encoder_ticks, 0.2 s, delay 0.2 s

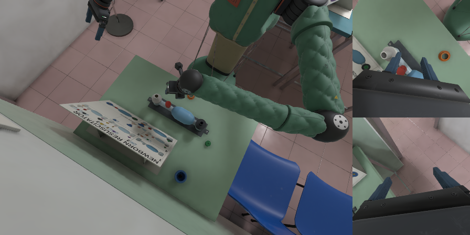R joints 21 70 -7 129 -131 96 59, 660 -524 979, 56 -27 -79, -43 -90 0, 110. L joints 88 35 -89 113 -85 70 -65, 677 -37 910, -4 -36 -93, -62 74 -26, 52. Torso joints 568. Base. Camera 981 138 1630, -28 -12 -95, -57 82 6
2283,2845,1973,3515,555,3135,2719,110,3051,2444,1037,3330,1086,2849,1304,52,568,0,0,2048

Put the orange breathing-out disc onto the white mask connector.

2283,2845,1973,3515,555,3135,2719,110,3027,2493,1044,3388,1040,2783,1511,52,568,0,0,2048
